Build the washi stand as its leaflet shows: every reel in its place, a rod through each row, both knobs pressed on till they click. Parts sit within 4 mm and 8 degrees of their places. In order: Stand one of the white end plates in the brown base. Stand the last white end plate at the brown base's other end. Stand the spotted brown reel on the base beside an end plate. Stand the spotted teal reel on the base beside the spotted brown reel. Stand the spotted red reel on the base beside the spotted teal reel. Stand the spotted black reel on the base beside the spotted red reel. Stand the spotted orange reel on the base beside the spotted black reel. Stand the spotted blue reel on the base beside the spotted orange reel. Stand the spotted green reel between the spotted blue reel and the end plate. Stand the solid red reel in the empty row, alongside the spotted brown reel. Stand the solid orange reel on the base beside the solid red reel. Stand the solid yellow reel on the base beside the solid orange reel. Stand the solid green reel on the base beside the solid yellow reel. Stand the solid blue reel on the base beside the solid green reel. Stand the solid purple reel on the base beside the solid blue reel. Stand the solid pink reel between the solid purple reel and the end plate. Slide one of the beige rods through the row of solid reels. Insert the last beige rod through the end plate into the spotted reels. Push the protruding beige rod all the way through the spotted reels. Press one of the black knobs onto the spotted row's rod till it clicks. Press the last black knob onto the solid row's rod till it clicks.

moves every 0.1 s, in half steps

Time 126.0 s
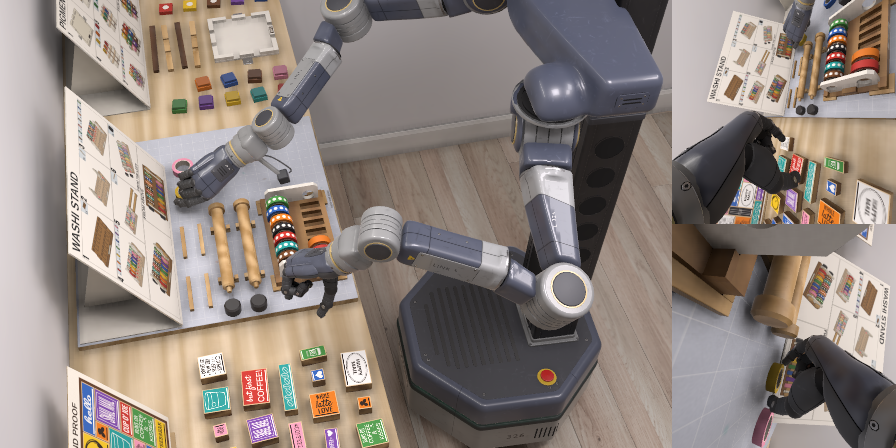C550 R414860577426560532460500408034t515513624i515580626m507543574r490540566l479539559e499802649 L480828483481594472583500445034t515487624i515420626m506456574r490460566l479461560e582801466

R502510501t500503500i500495500
Rt500503500i500495500
Rt500504500i500495500
R502496501498500499500t500504500i500495500
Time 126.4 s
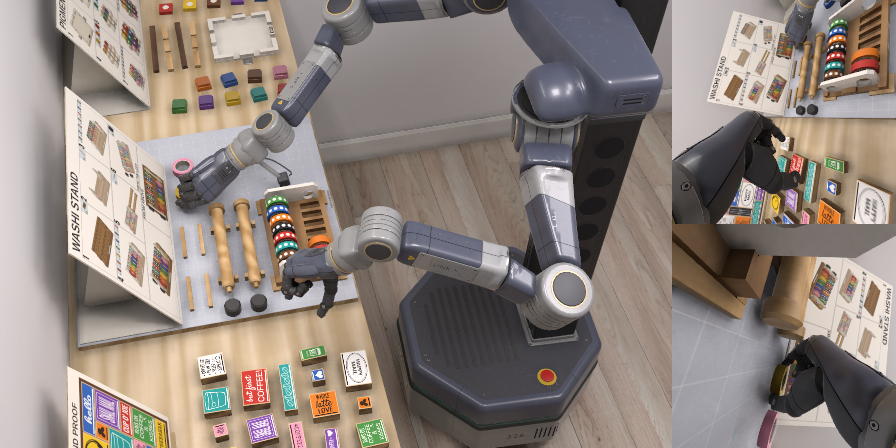C550 R414862577427560532460500408028t514516624i515574626m507543574r490540566l479539559e499803648 L480828483481594472583500445034t515487624i515420626m506456574r490460566l479461560e582801466

R503484503t501504500i500497500
R507466501494502498500t501505500i501494499
R521440491485510490500t501511499i501488498m500500497r500500497l501501498e493468515
R539420483472518481500t501516497i502483496e488460514
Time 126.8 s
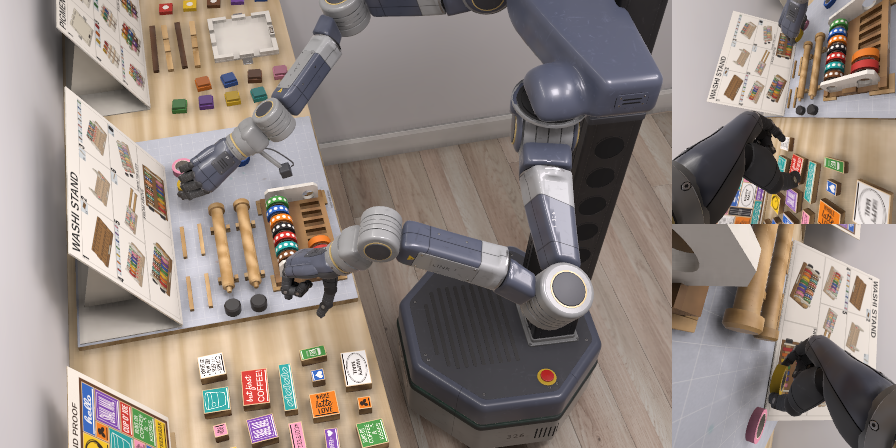C550 R417852576432567530456494411026t515517625i515573626m507543572r490540564l479539558e498799651 L479828483481594472583500445034t515487624i515420626m506456574r490460566l479461560e582801466

R563420470463524473500m500500497r500500497l501500497
R582434463458528469500t501518497i502483496m500500497r500500497l500500498
R595456455457528468500m500500497l500500498
R603478452457528468500m500500497r500500497l500500498e507528492
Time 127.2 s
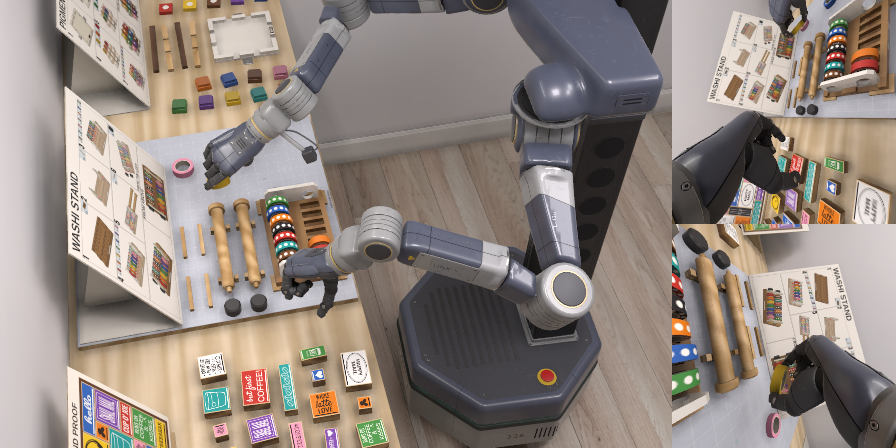C550 R436841566455588516436480426025t515518624i515572625m507543568r490540561l479540556e498798654 L480828483481594472583500445034t515487624i515420626m506456574r490460566l479461560e582801466

R607492450458528469500e509536487 Le498494499
R607496450458528469500m500500497r500501497l500501498e513544482
R607498453458528469500e517548480
R606502454458528469500m500500497r500501498l500501498e521554479
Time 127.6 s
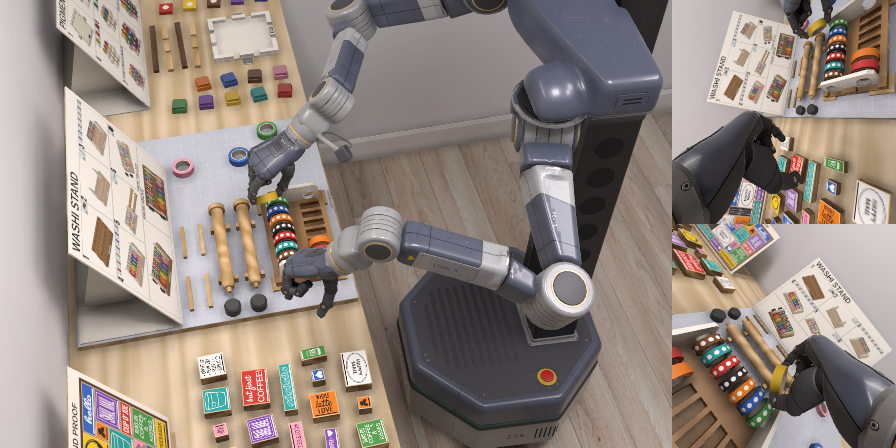C550 R460841554478597492417477449025t515518624i515572625m507543565r490541558l479541553e501807651 L480828483481594472583500445034t515487624i515420626m506456574r490460566l479461560e582801466

R600512455455528469500e527560478
R594522459455528469500m500501498r500501498l500501498e535566480
R579532468460526470500t500515497i501486497
R559540477464522474500t500510498i501490498m500501499r499501499
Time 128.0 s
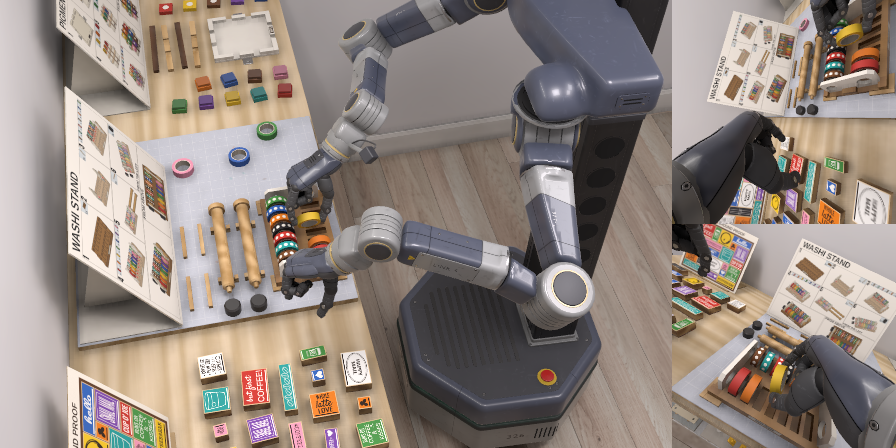C550 R480846544495593464405485474026t515517624i515572625m507544563r490542556l478542551e509821647 L480828483481594472583500445034t515487624i515420626m506456574r490460566l479461560e582801466

R535538488476516482500t500508499i501492499m500501500r499501500
R517528496487508491500
R506516500m500500501r500501501l500500501
hold
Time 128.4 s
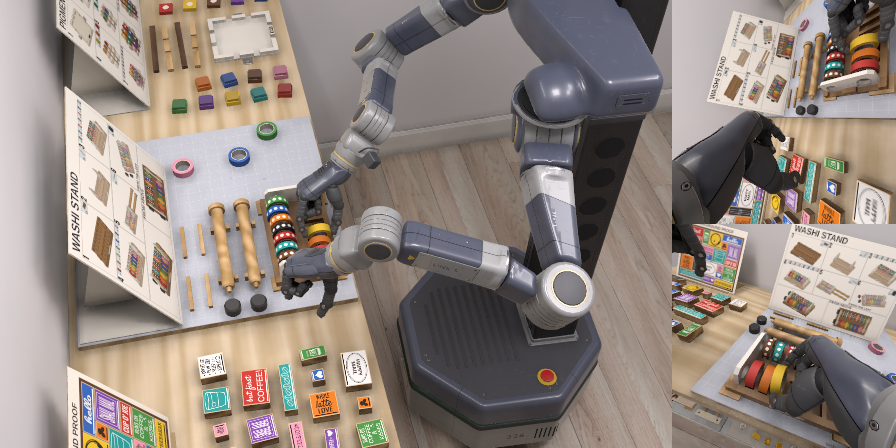C550 R483852543499590456403489480027t514517624i515573626m507545563r490543557l478542552e515829647 L479828483481594472583500445034t515487624i515420626m506456574r490460566l479461560e582801466

hold
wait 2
R502502501
R502504501
R502504501
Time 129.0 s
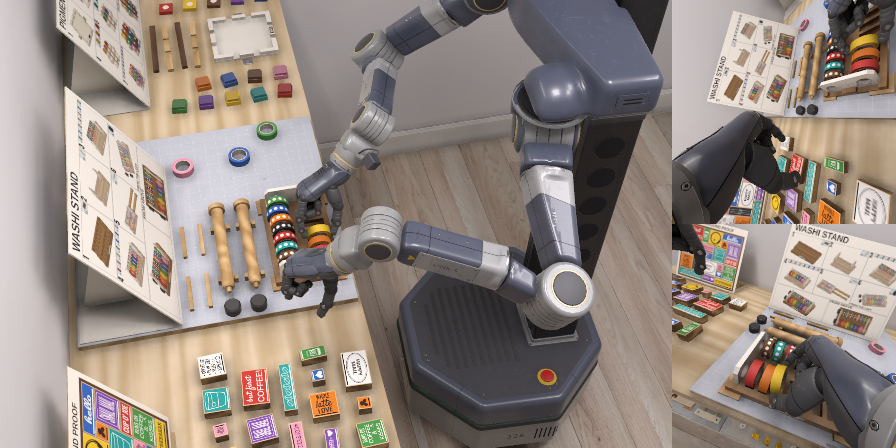C550 R483852543499590456403489480027t514517624i515573626m507545564r490543557l478542552e516829647 L480828483481594472583500445034t515487624i515420626m506456574r490460566l479461560e582801466

R502504501
R503504500
R503502497
R503502500497500497500
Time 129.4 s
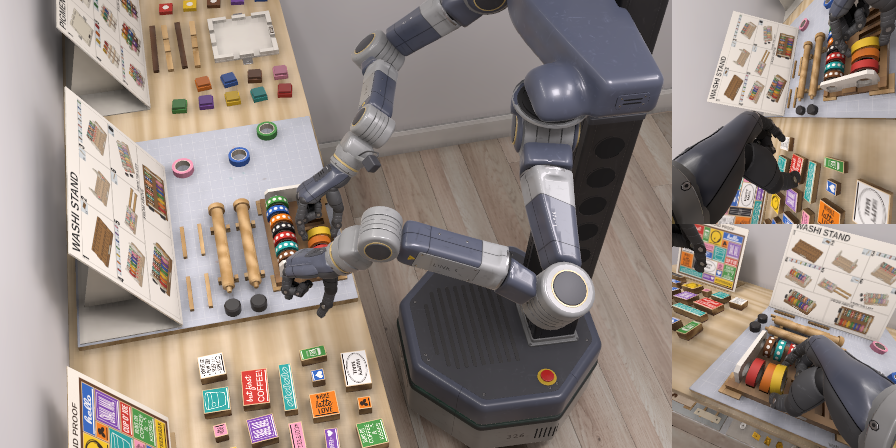C550 R483853542499590456403489480027t514517624i515573626m507545564r490543557l478542552e516830647 L480828483481594472583500445034t515487624i515420626m506456574r490460566l479461560e582801466

R502502504494500498500
R499506507491498498500e510506519
R501506508489498498500
R501506508487500497500
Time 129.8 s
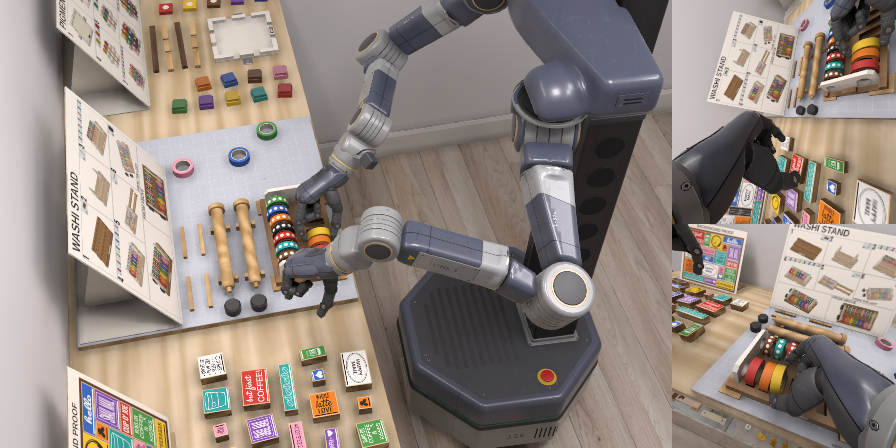C550 R483855543501587451403490480027t514517624i515573626m507545564r490543557l478542552e518831650 L479828483481594472583500445034t515487624i515420626m506456574r490460566l479461560e582801466

R500506506489498498500
R500502506493498499500
R502500504497500500500
hold
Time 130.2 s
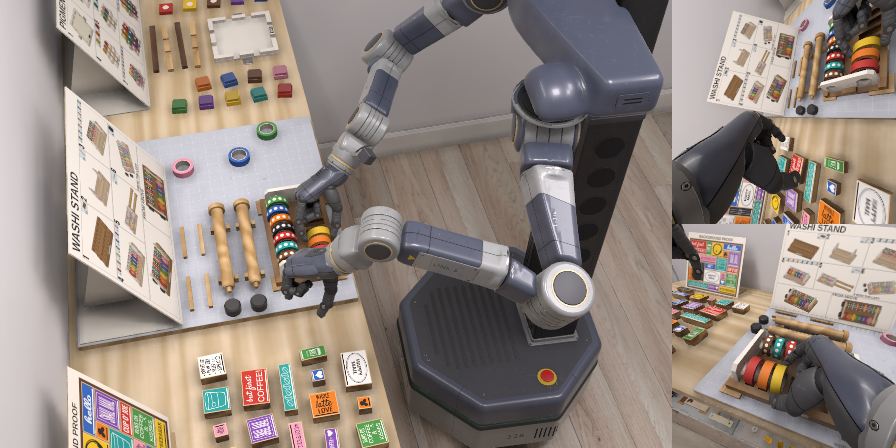C550 R483855543503584446403490480027t514517624i515573626m507545564r490543557l478542552e521833653 L480828483481594472583500445034t515487624i515420626m506456574r490460566l479461560e582801466

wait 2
Rt500504499i500496499
R502496501t500501500i500499500
R502494501t500498500i500502500
R503492503t500497500i500503500
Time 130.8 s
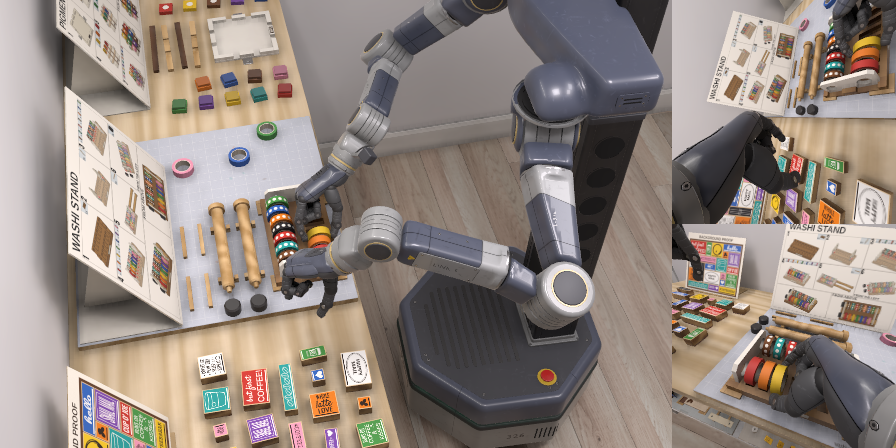C550 R483855543502584446403490480029t514516624i515574626m507545564r490543557l478542552e521833653 L480828483481594472583500445034t515487624i515420626m506456574r490460566l479461560e582801466

R502480504502500501500t500496500i500504500
R499466510506498505500t500493500i500509500m500499503r500500502l500500501
R492452528521490513500i500509500m500499506r500498504l501498503e457456507
R482444551537484521500t501497500m500500506r500500504l500499503e440434517
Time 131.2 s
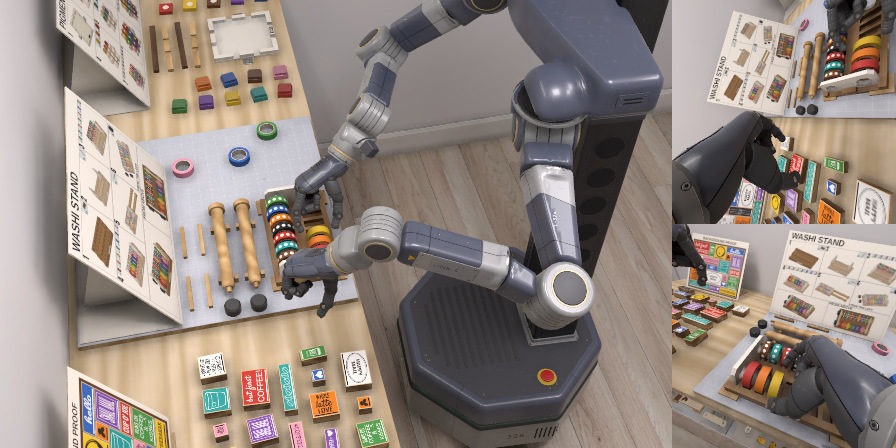C550 R482848546500588452404487476039t514509624i515582626m507544567r490542559l478541553e516829653 L480828483481594472583500445034t515487624i515420626m506456574r490460566l479461560e582801466

R474450578546480527500m500500506r500498505l501498505e449430535
R467464599549478529500m500500505r500499505e467434551
R464480609549480529500e482440566
R463494613547480528500l500500502e497446574
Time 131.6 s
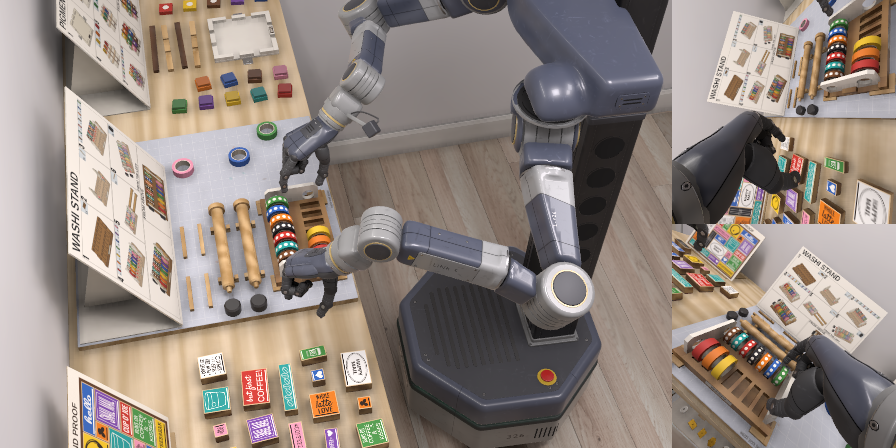C550 R474841567484598485413479455041t515509624i515585626m507544573r490540565l479539558e508814664 L479828483481594472583500445034t515487624i515420626m506456574r490460566l479461560e582801466

R463500616546480527500r500500501e508450579
R463500616546482527500e515450577
R461502615546482527500e521448574
R461504615546480527500e529450573
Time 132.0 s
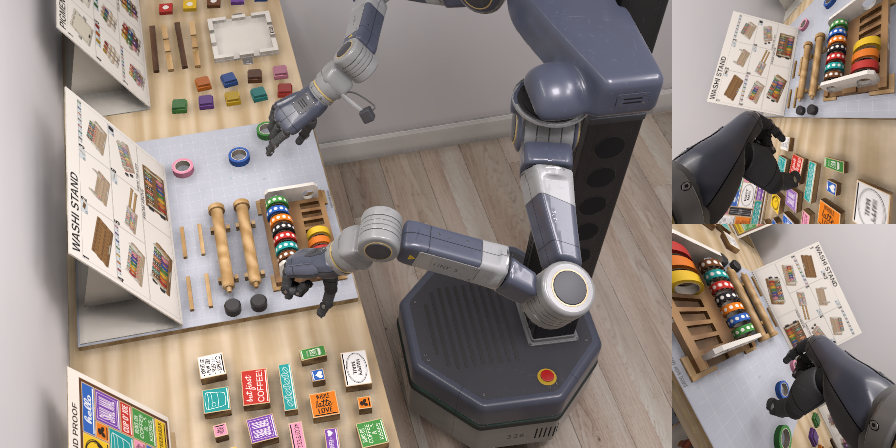C550 R465841594464592515425481436041t515509624i515585626m507544574r490540566l478539560e512803682 L480828483481594472583500445034t515487624i515420626m506456574r490460566l479461560e582801466

R465518613547480528500e535456567
R468534607549480529500e537466556
R472554590547480528500e533488539
R479566570541482525500e525508519
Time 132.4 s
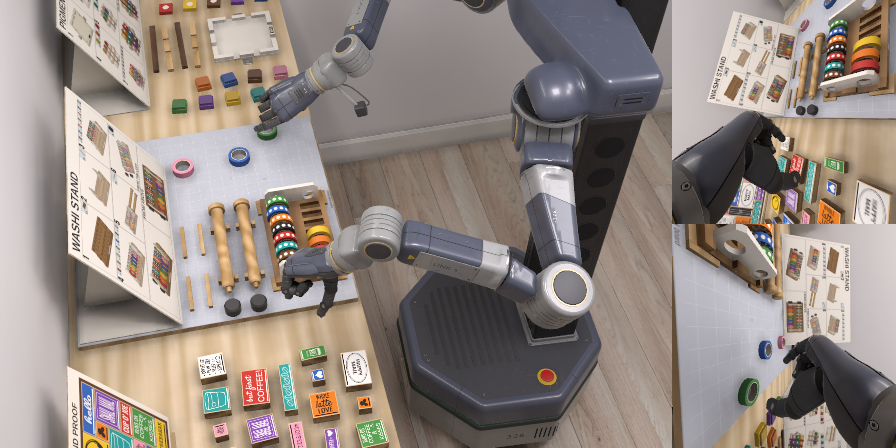C550 R456848618441571538440493420041t515509624i515585626m507544574r490540566l478539560e520797694 L480828483481594472583500445034t515487624i515420626m506456574r490460566l479461560e582801466

R489558540528488516500
R497540516515494507500
R502520504
R502504501502500501500
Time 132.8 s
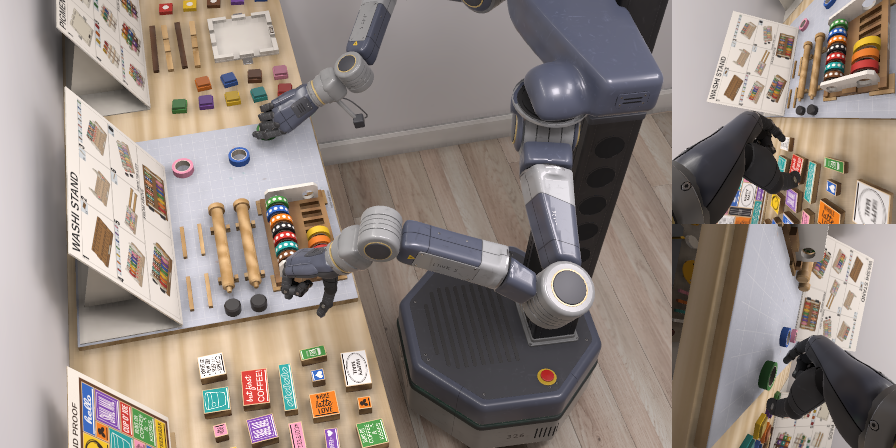C550 R454857623433560544445500416041t515509624i515585626m507544574r490540566l478539560e522800695 L479828483481594472583500445034t515487624i515420626m506456574r490460566l479461560e582801466

R502500501
R503500500
hold
hold
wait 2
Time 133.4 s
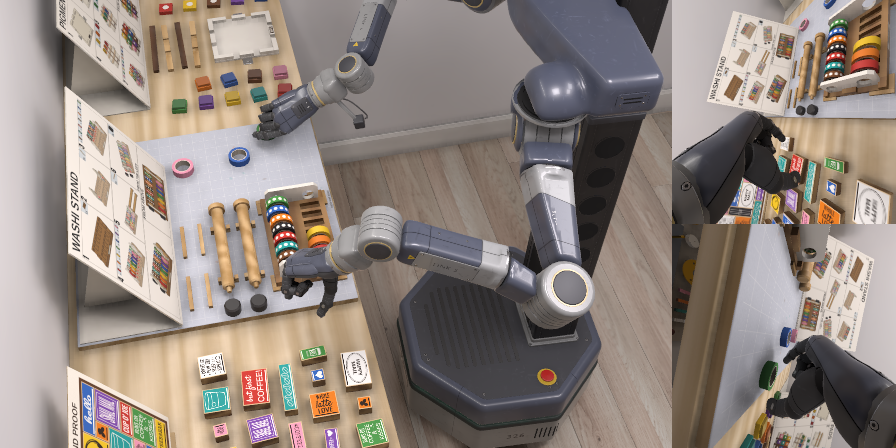C550 R454857623433560544445500417041t515509624i515585626m507544574r490540566l478539560e522800695 L479828483481594472583500445034t515487624i515420626m506456574r490460566l479461560e582801466

R502508501t500504500i500497500
R500518500t500505500i500496500
R500522500499500502500
R500518500t500504500i500496500
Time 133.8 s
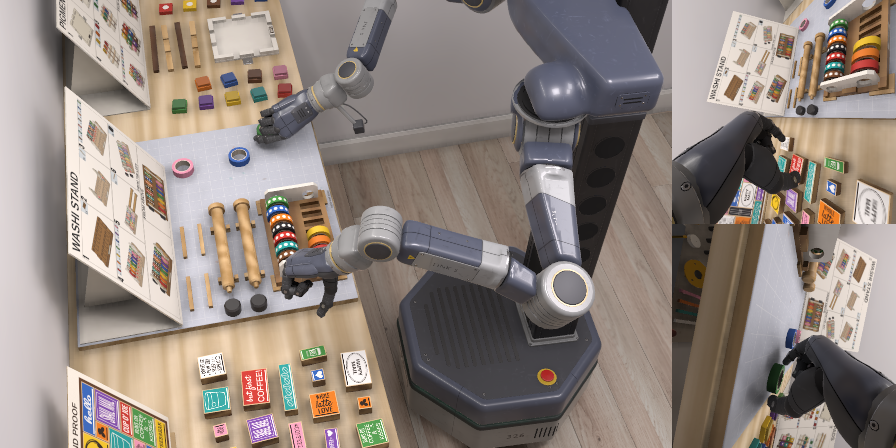C550 R454861623433560544445500417034t515513624i515581626m507544574r490540566l478539560e523803694 L479828483481594472583500445034t515487624i515420626m506456574r490460566l479461560e582801466

R502510501t500503500i500495500
Rt500503500i500495500
Rt500504500i500494500
R502496501t500504500i500494500
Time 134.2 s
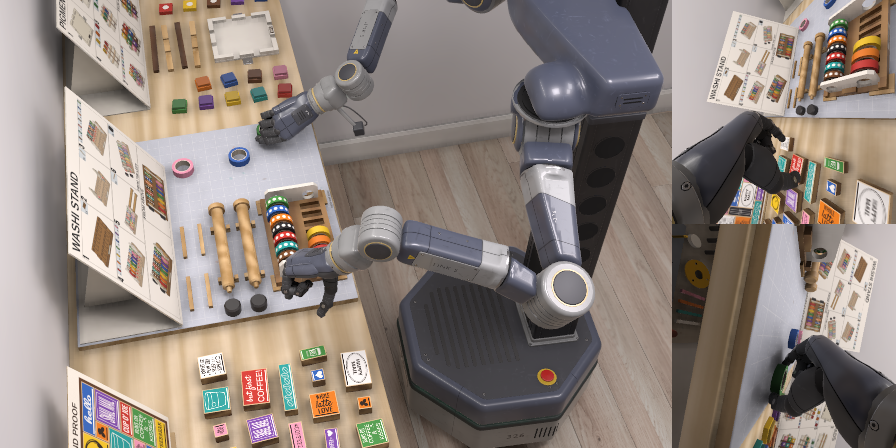C550 R454862623433560544445500417028t515517624i515575626m507544574r490540566l478539560e523804694 L480828483481594472583500445034t515487624i515420626m506456574r490460566l479461560e582801466

R500484500498500499500t500499500i500497500
R501466496494502498500t501505500i501494499
R507440480484508491500t501512498i502488497m500500497r500500497l501500497e484472500
R517420459472514484500t501518497i502485496e475470492
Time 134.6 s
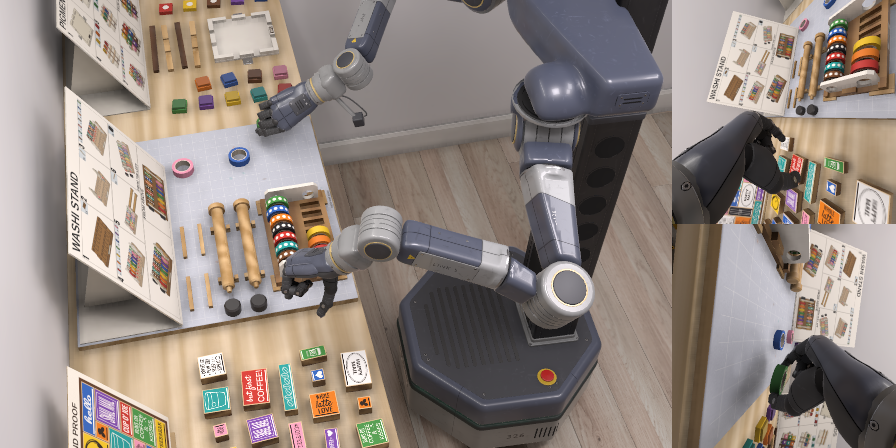C550 R455852620438567541441495419026t515517624i515573625m507544572r490540564l479539558e522800694 L479828483481594471583500445034t515487624i515420626m506456574r490460566l479461560e582801466

R526420433462518477500m500500497r500500497e467486474
R534434413454522473500t501517497i501485497m500500497r500500497l501501498e461508456
R537458400454522473500m500500497l501501498e459530438
R539480394456522475500m500500497r500500497l500500498e462544428
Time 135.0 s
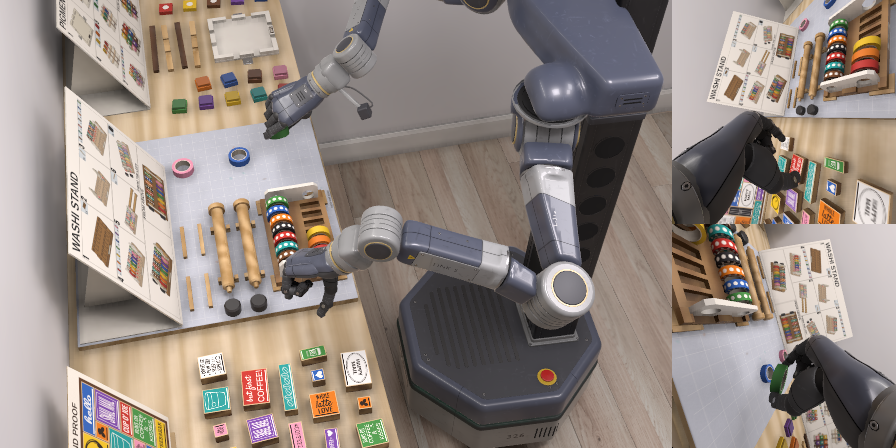C550 R463841599459588522427483434025t515518624i515573625m507544568r490540561l479540555e514801686 L480828483481594471583500445034t515487624i515420626m506456574r490460566l479461560e582801466

R541492392457522473500i502484497m500500497r500500497l500500498e469548420
R541496392457520476500e477548419
R542498394457520476500m500500497r500501497l500501498e484546420
R541500395456522475500e492546421
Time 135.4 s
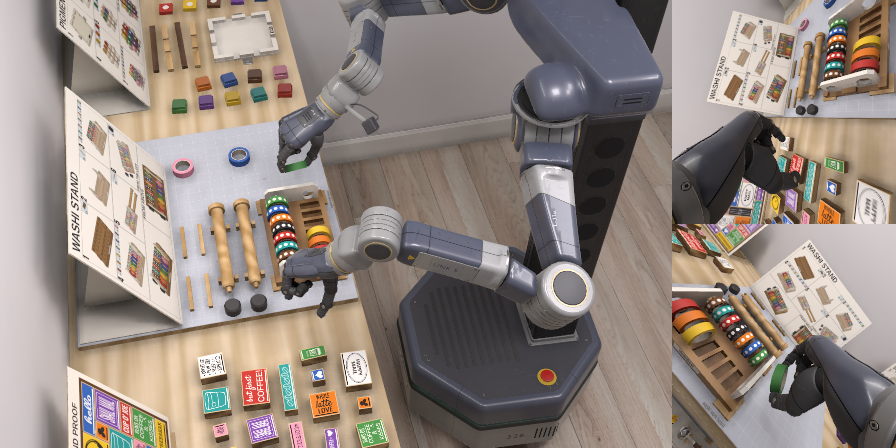C550 R473841574480598496414480453026t515518624i515573625m507544565r490541558l479540553e508812668 L480828483481594472583500445034t515487624i515420626m506456574r490460566l479461560e582801466

R539508397454522473500e503550426
R539518404453522475500m500501498r500501499l500501499e517554435
R533532420454522476500e531558455
R526540440459518477500
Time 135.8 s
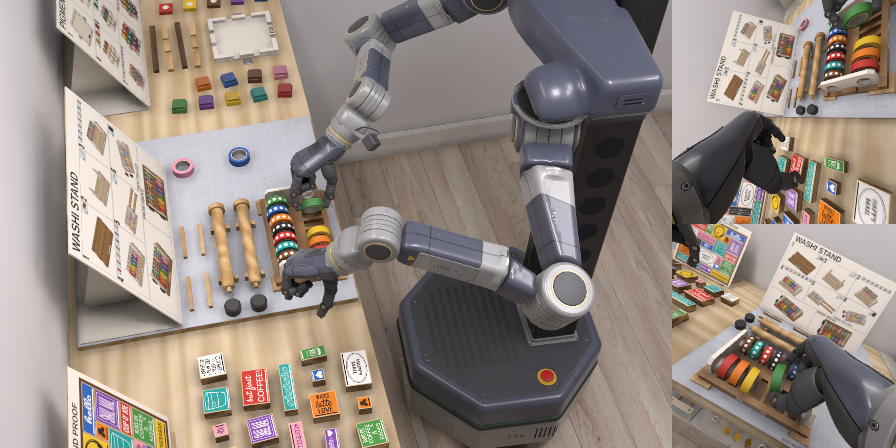C550 R481846552496594465404486474026t515518624i515573625m507545563r490542557l478542552e511823654 L480828483481594472583500445034t515487624i515420626m506456574r490460566l479461560e582801466

R516538466473512485500r499501499l500500499
R508530488487506494500
R503516497494502498500
hold
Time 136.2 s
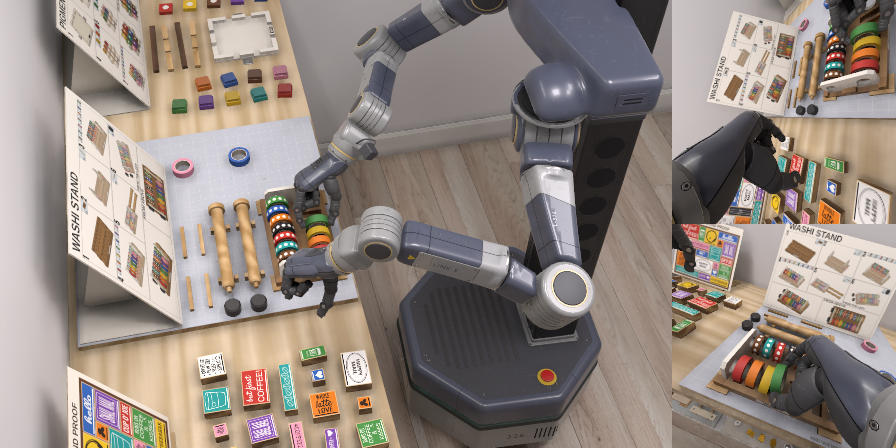C550 R482851548499590457403490480026t515518624i515573625m507545563r490543556l478542551e517830652 L480828483481594472583500445034t515487624i515420626m506456574r490460566l479461560e582801466

hold
R502498504499500502500
hold
hold
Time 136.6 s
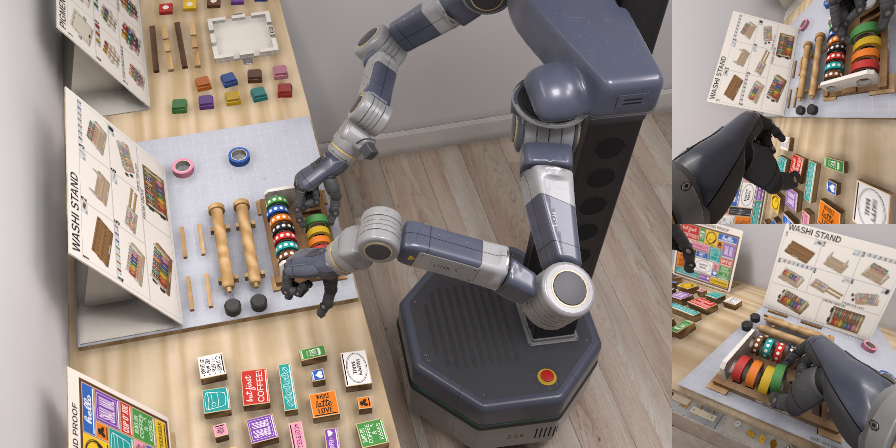C550 R482851549499590456403489480026t515518624i515573625m507545563r490543556l478542551e517830653 L480828483481594472583500445034t515487624i515420626m506456574r490460566l479461560e582801466

hold
R502502501501500498500
R502506501
R502506501
R502504501
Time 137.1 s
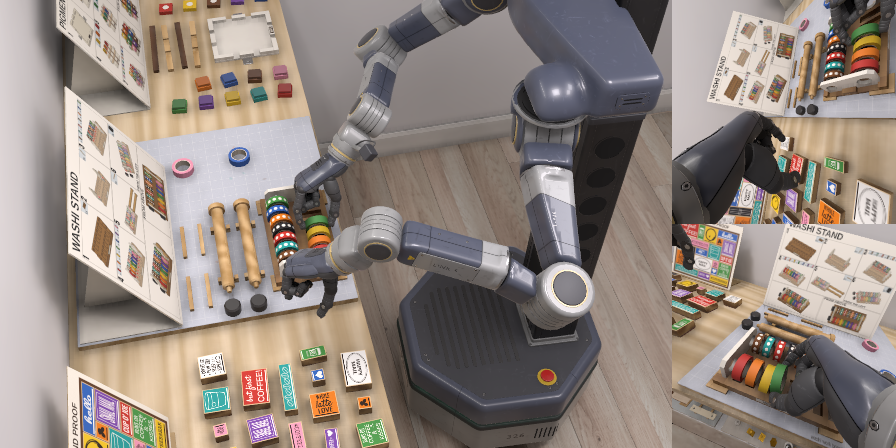C550 R482853548500590457403490480026t515518624i515573625m507545563r490543556l478542551e518830652 L480828483481594472583500445034t515487624i515420626m506456574r490460566l479461560e582801466

R503502500
R503502497
R502502501497500500500
R500504506493498499500
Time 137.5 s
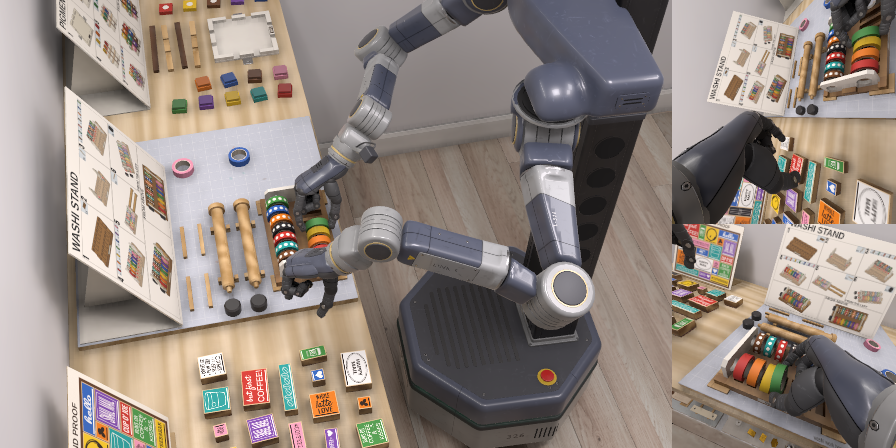C550 R482853548500590456403490480026t515518624i515573625m507545563r490543556l478542551e518831652 L480828483481594472583500445034t515487624i515420626m506456574r490460566l479461560e582801466

R501506508491498498500
R501508508489498498500
R500510506489498498500e517510520
R500510506490500496500e515508516
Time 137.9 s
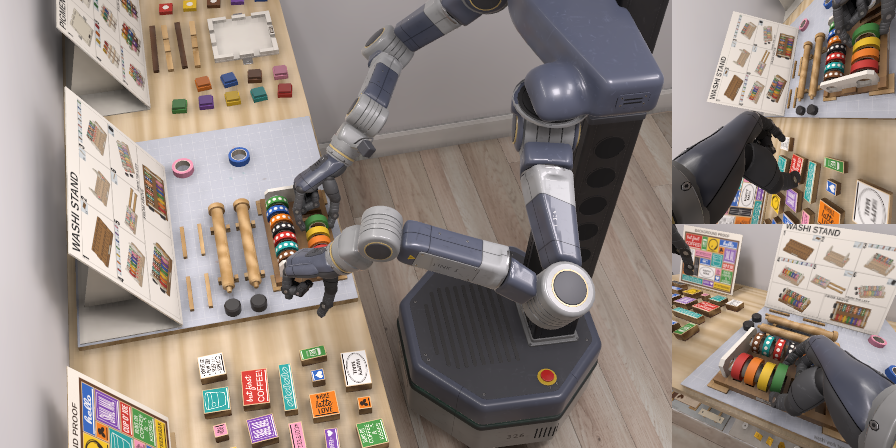C550 R482854549502586449403489479025t515519624i515572625m507545563r490543556l478542551e522833656 L480828483481594472583500445034t515487624i515420626m506456574r490460566l479461560e582801466

R502504504493500499500e511506509
R503502503
hold
hold
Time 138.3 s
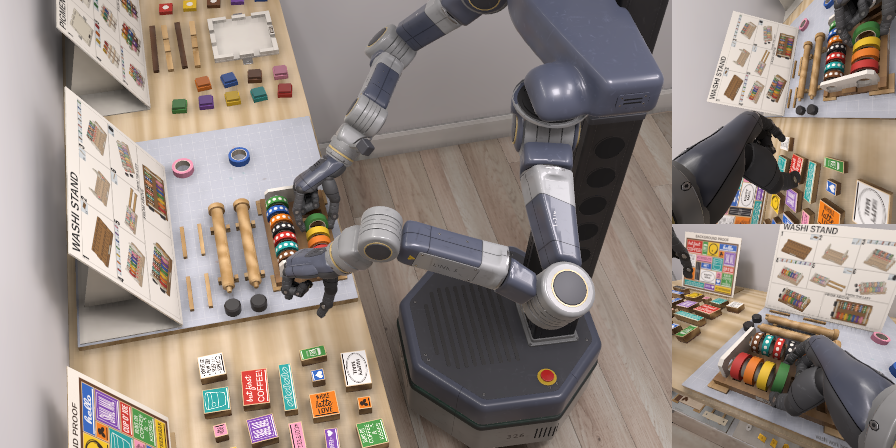C550 R482855549502584446403489479025t515519624i515572625m507545563r490543556l478542551e523834658 L480828483481594472583500445034t515487624i515420626m506456574r490460566l479461560e582801466

hold
R503488500506500500500
R503476497510502501500
R504478495513502503500
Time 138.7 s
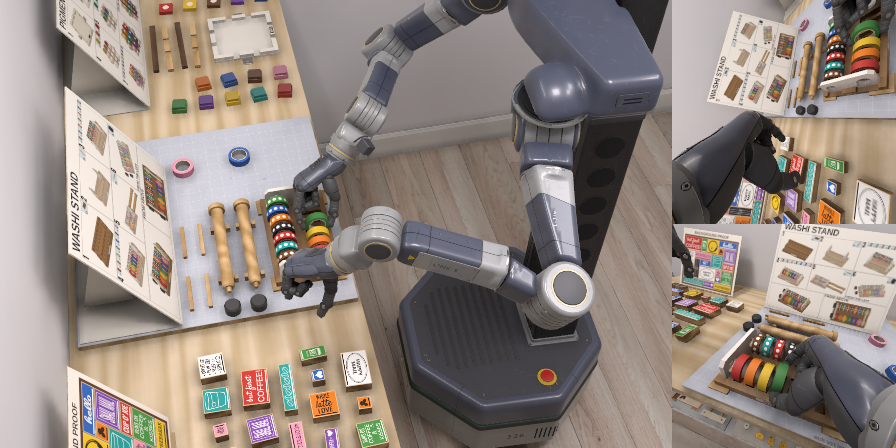C550 R482853549502586449403490480025t515519624i515572625m507545563r490543556l478542551e521832656 L479828483481594472583500445034t515487624i515420626m506456574r490460566l479461560e582801466

R503490497516502503500
R501496498511502502500t499516497r500501500
hold
hold
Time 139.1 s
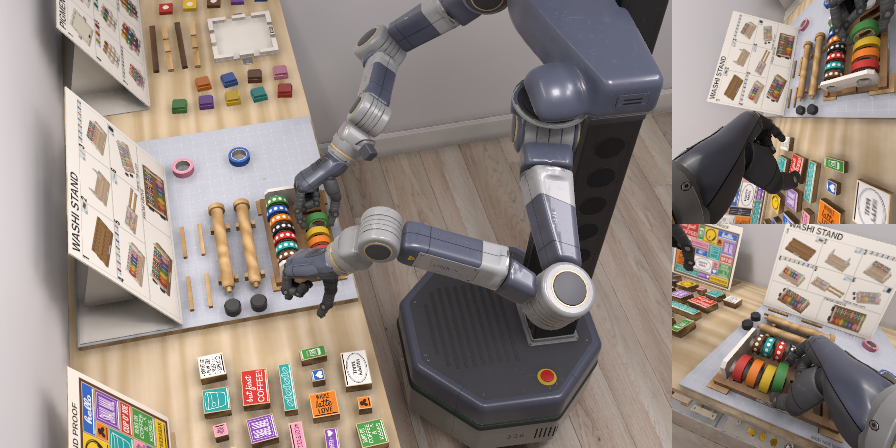C550 R482852548500590457403490480025t514519624i515572625m507545563r490543556l478542551e517830652 L480828483481594472583500445034t515487624i515420626m506456574r490460566l479461560e582801466

hold
Rt502515497
hold
hold
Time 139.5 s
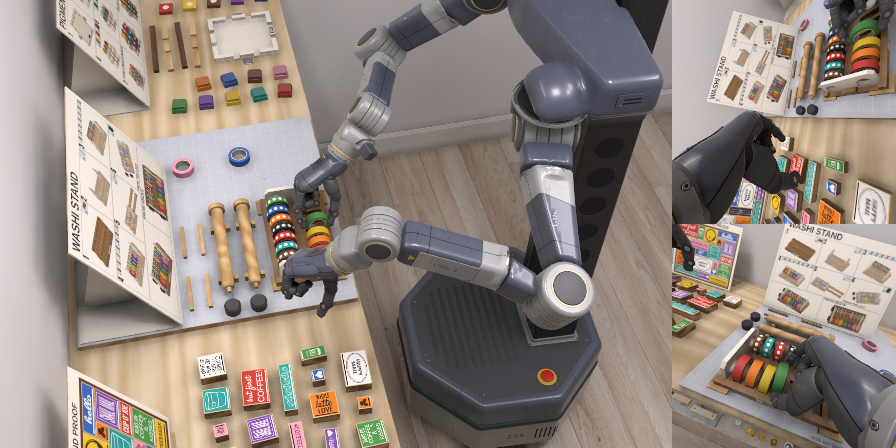C550 R482852548500590457403490480025t514519624i515572625m507545563r490543556l478542551e517830652 L480828483481594472583500445034t515487624i515420626m506456574r490460566l479461560e582801466

R502498501504500501500
R502500501510502501500
R502502501518506500500
R501504498523508501500
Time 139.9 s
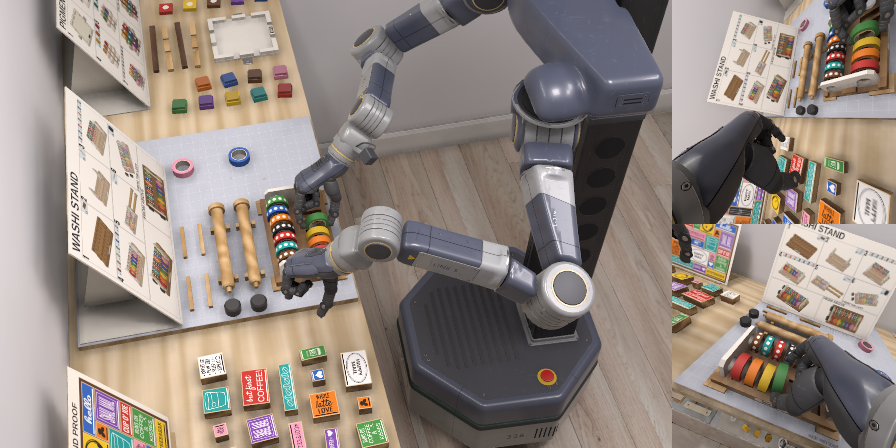C550 R482852549499593464402491481025t514519624i515572625m507545563r490543556l478542551e514828649 L480828483481594472583500445034t515487624i515420626m506456574r490460566l479461560e582801466

R501502498519508503500
R502500501513506503500
R502502504507502501500e489488491
R500504503
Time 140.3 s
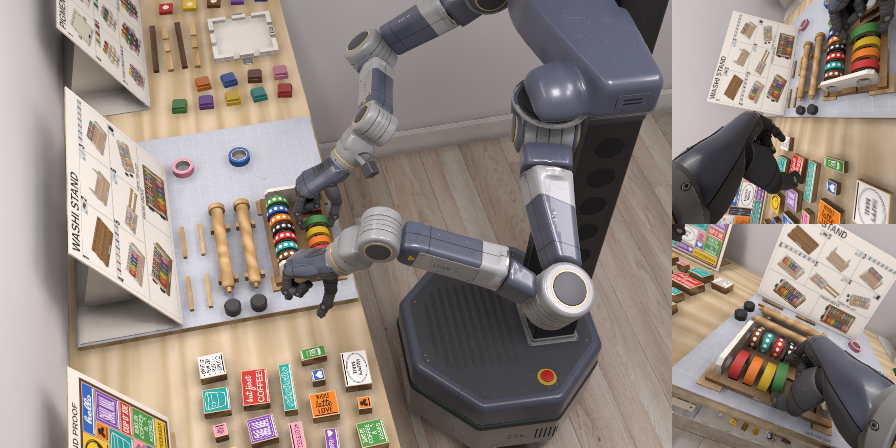C550 R482853549496597474402492484025t514519624i515572625m507545563r490543556l478542551e511825643 L480828483481594472583500445034t515487624i515420626m506456574r490460566l479461560e582801466

R500504503501500496500
R502504501501500493500
R501502498501500493500
R503502497500500494500
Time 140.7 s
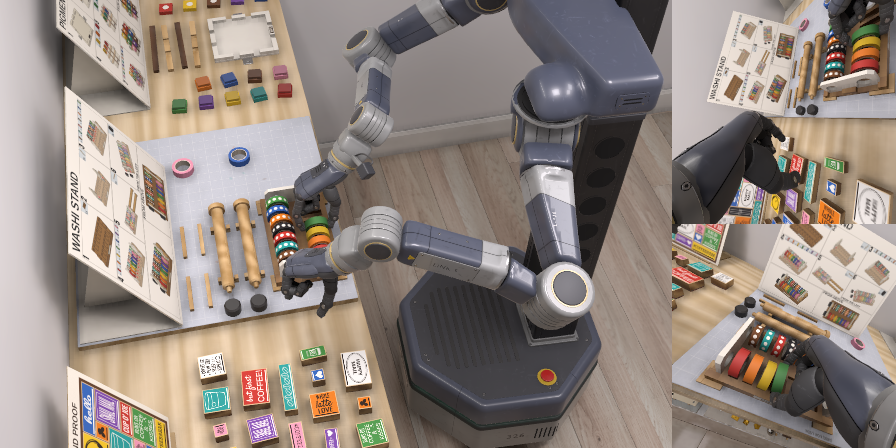C550 R482854548500597475401496484025t514519624i515572625m507545563r490543556l478542551e511824643 L479828483481594472583500445034t515487624i515420626m506456574r490460566l479461560e582801466

R503502500497500495500t503516497
R500504503494500495500
R499506507490500496500
R501508508489500498500
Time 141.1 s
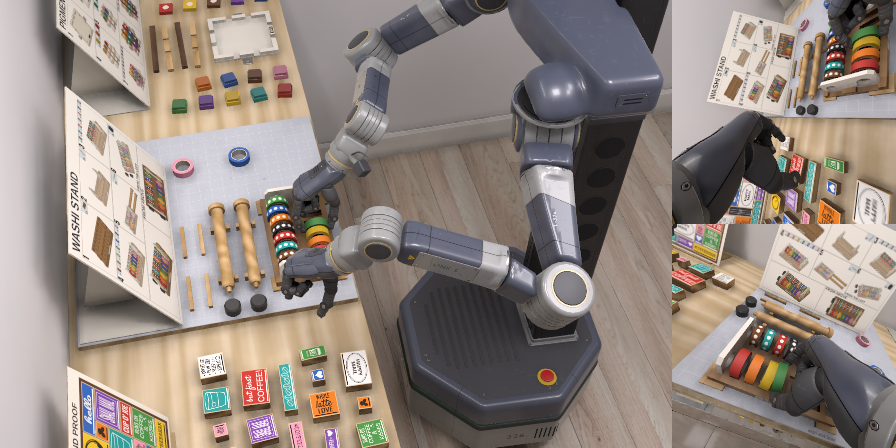C550 R482855549504596471401499485025t515519624i515572625m507545563r490543556l478542551e512826645 L480828483481594472583500445034t515487624i515420626m506456574r490460566l479461560e582801466

R502510507489500498500
R502508504489500498500
hold
hold
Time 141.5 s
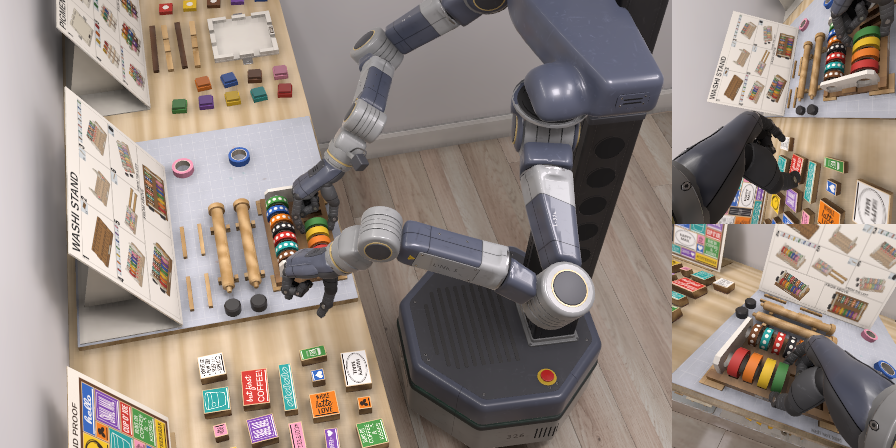C550 R482856549505593464401499484025t515519624i515572625m507545563r490543556l478542551e515829648 L480828483481594472583500445034t515487624i515420626m506456574r490460566l479461560e582801466

hold
hold
hold
Rt500508499i501492499
R503498503t500499500i500499500
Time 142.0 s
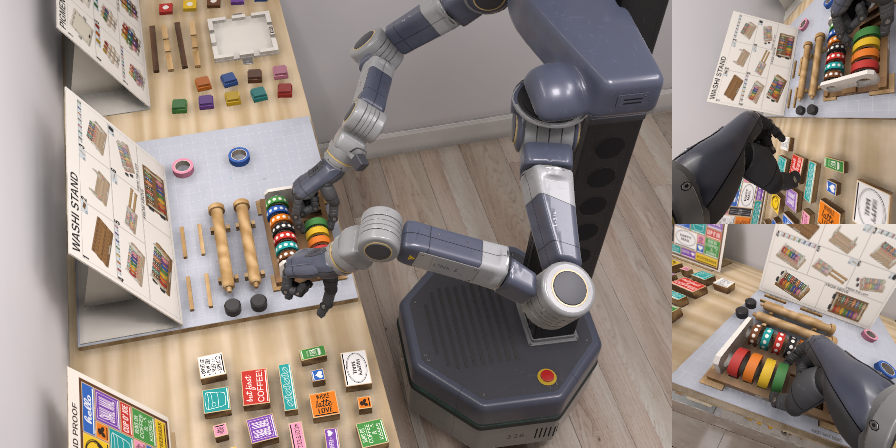C550 R482856549505593464401500484025t515519624i515572625m507545563r490543556l478542551e515829648 L480828483481594472583500445034t515487624i515420626m506456574r490460566l479461560e582801466

R503496503t500498500i500501500
R502492501t500497500i500502500
R500480503502498501500t500497500i500504500
R498464509505496504500t500493500i500509500m500499503r500499502l500499501
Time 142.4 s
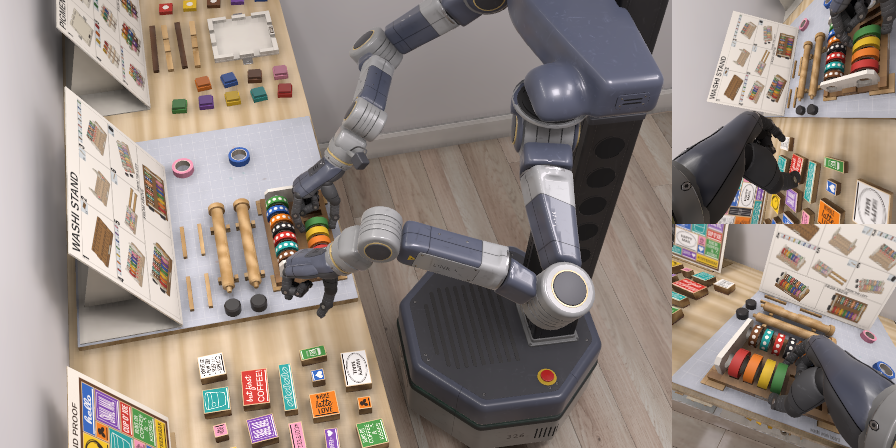C550 R482854549505593465401499484030t515515624i515575626m507545563r490543556l478542551e515828648 L480828483481594472583500445034t515487624i515420626m506456574r490460566l479461560e582801466

R483446525518488513500t500492500i500510500m500499507r500498505l501498505e463456503
R468438543534478522500t500495500m500498507r500499504l501499504e450434509
R451448563545472528500m499500506r500497504l501498504e455430522
R442464576549470529500m499500505r500498504l500499504e467436535
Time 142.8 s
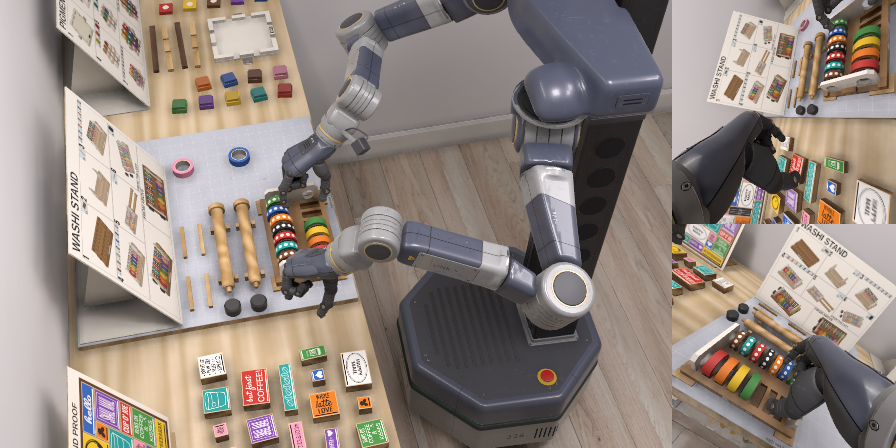C550 R474843559494599487406490468040t515509624i515585626m507543570r490541561l478540555e506816651 L480828483481594472583500445034t515487624i515420626m506456574r490460566l479461560e582801466

R437480585550470530500e479444548
R433494590549468532500l500501503e490452557
R433500593549468532500r500500502l501500502e497456561
R433504593549470532500l501500501e503460561
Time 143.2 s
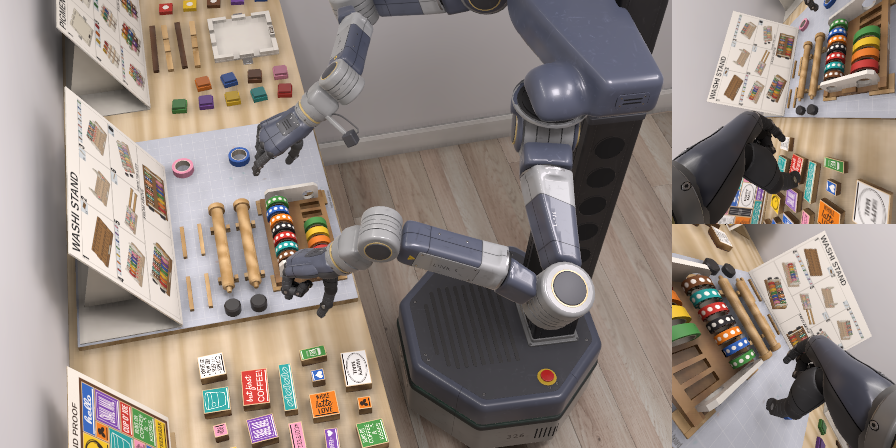C550 R458841579470593520420486442041t515508624i515585626m506543574r490540564l478539559e503805663 L480828483481594472583500445034t515487624i515420626m506456574r490460566l479461560e582801466

R435518590549470532500e510468559
R439534585548470531500r500501501e514474554
R450552573545472528500e516490540
R462566559540474527500e515504526
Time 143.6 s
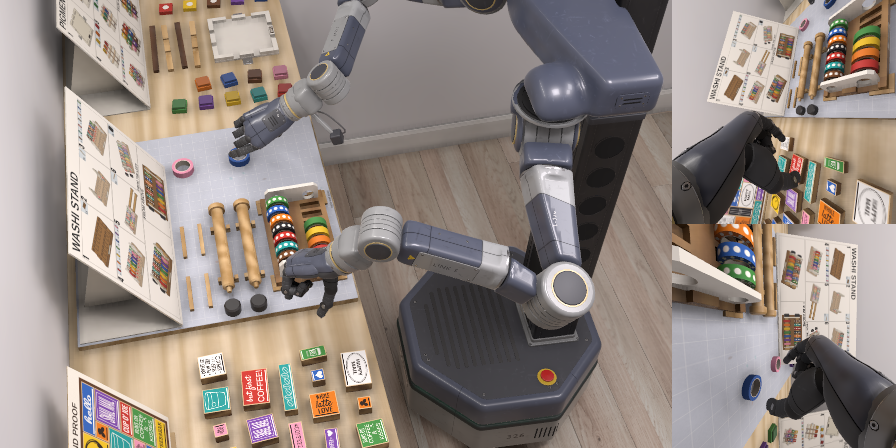C550 R444847598443571541438495422041t515508624i515585626m506543574r490540566l479539560e506799674 L480828483481594472583500445034t515487624i515420626m506456574r490460566l479461560e582801466

R479560537527482518500
R493542518512492508500
R499520504505498504500
hold
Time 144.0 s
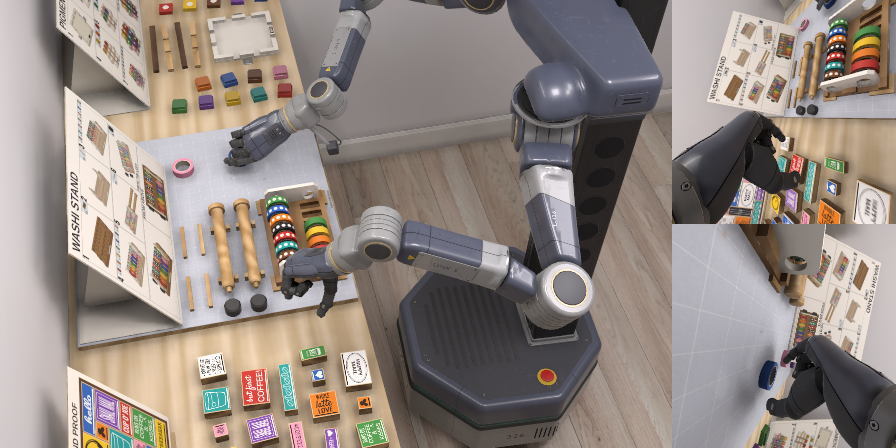C550 R440857603433560544445500417041t515508624i515585626m506543574r490540566l479539560e507802676 L479828483481594472583500445034t515487624i515420626m506456574r490460566l479461560e582801466

hold
hold
hold
R502510501t500505500i500496500
R502520501498498499500
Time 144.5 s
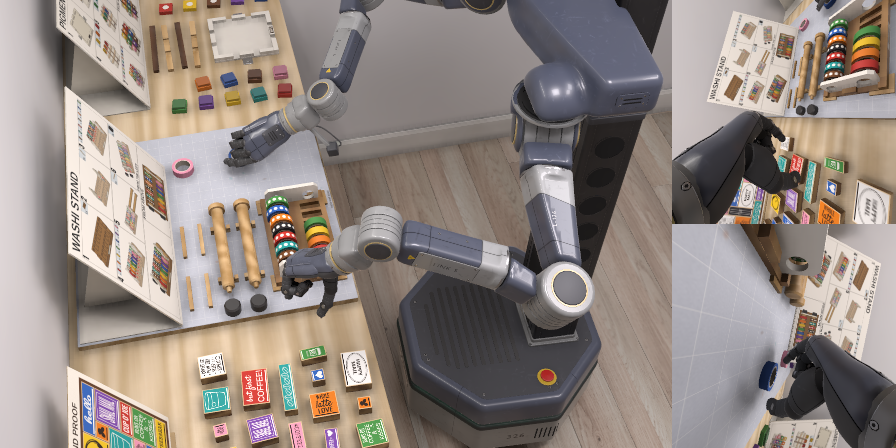C550 R440858603433560544445500417040t515509624i515584626m506543574r490540566l479539560e508803675 L480828483481594472583500445034t515487624i515420626m506456574r490460566l479461560e582801466

R500522503t500505500i500496500
R500518503t500504500i500495500
R502510501t500503500i500495500
Rt500503500i500495500
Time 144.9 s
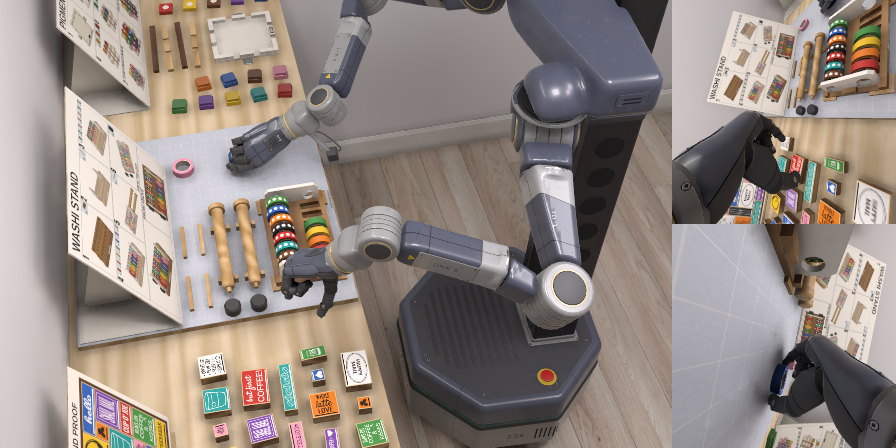C550 R440862603433561544446500416031t515515624i515578626m506543574r490540566l479539560e508805675 L479828483481594472583500445034t515487624i515420626m506456574r490460566l479461560e582801466

Rt500504500i500494500
R502496501t500504500i500494500
R503486500496502499500t500504500i500494500
R507474498494504495500i501495499
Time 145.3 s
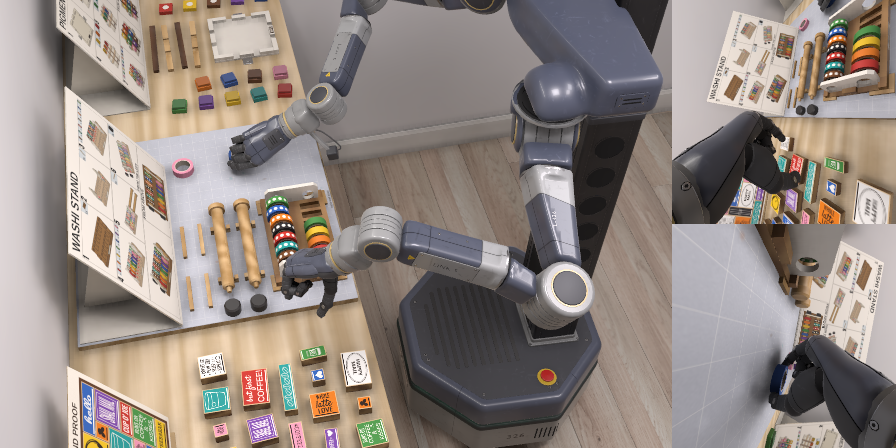C550 R440860603434562543445499417027t515517625i515574626m506543574r490540566l479539560e508805675 L479828483481594472583500445034t515487624i515420626m506456574r490460566l479461560e582801466

R517470493486506485500t501510499i501490498m500500498r500500498l500501498e493478505
R524472484477510475500t501516497i502485496m501500497r500500497l501500497
R531476479474514469500t501517497i501485497r500500497l501500497
R537480476474518466500t501518497i501484497m500500497r500500497l501500497
